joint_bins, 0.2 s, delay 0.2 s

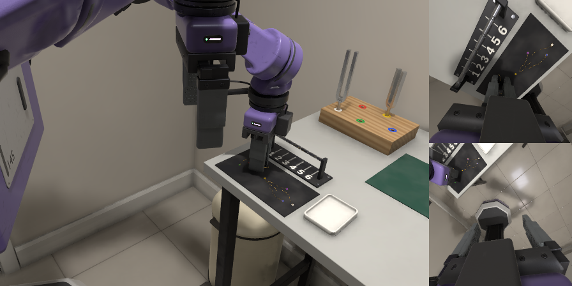R joints 151 44 63 110 -7 -117 96, 391 -163 966, 0 0 -100, 0 -100 0, 94. L joints 119 6 57 75 -28 -86 42, 539 -1 764, 0 0 -100, -61 -79 0, 14. Torso joints 519. Base. Camera 314 -558 1186, 20 82 -54, 98 -21 5

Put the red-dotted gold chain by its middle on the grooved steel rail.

128 128 128 128 128 128 128 255 128 128 128 128 128 128 128 27 128 128 128 128
